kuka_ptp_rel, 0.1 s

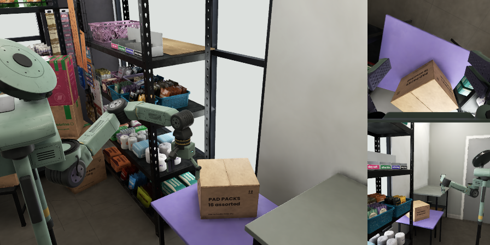R joints -39 109 78 107 69 95 81, 660 -138 940, 0 0 -100, -48 88 0, 120. Torso joints 599. Base. Camera 173 -1088 1641, 42 81 -40, 88 -47 -2

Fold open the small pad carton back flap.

PTP_REL {A1 -0.05, A2 0.01, A3 -0.04, A4 0.04, A5 -0.02, A6 0.00, A7 0.00}
SET_base({forward 11.2, left -15.0, turn_left 1.60})
